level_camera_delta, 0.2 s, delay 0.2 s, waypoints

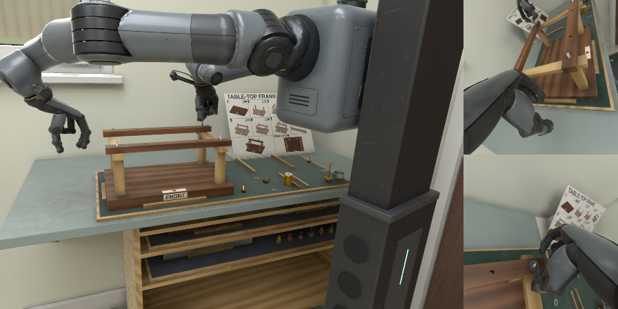R -90 229 1139, -2 100 -3, 27 3 96, 14, tips 17 25 108, 26 68 109, 6 44 75, -13 40 66. L -424 253 849, 0 100 -1, -53 -1 -85, 45, tips 16 -16 124, 26 -77 125, 6 -77 124, -13 -41 66. Base. Camera 432, 1 29 96, 100 -4 0

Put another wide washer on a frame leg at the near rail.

R500483500500500500501t500500500i500500500m500500499r500500499 L500483500500500500501t500501500i500500500m500500501r500500499 B500500500
